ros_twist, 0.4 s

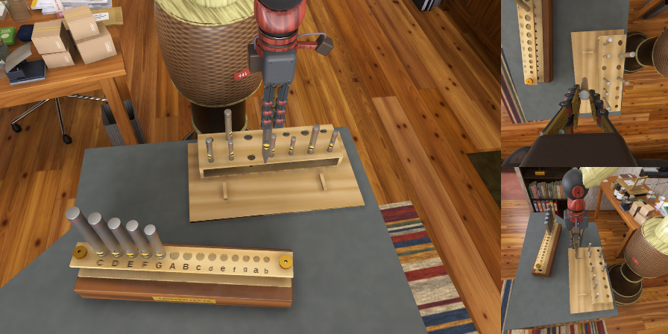R 603 -168 334, -1 2 -100, -91 42 2, 18. Camera 1012 -479 860, -49 32 -81, 52 85 2

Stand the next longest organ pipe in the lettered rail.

twist: {linear: {x: 0.076, y: -0.258, z: -0.028}, angular: {x: -0.01, y: 0.01, z: 0.06}}
gripper: {position: 0.000}
